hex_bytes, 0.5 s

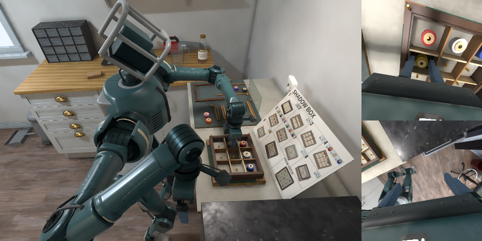R -7 524 285, 0 100 1, -17 1 -99, 110. L 205 777 691, 0 100 0, 3 0 -100, 36. Base. Camera 834, -3 67 74, 100 5 0

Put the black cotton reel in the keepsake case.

8008008008008008000008775DC5897F2840870ABC800800800
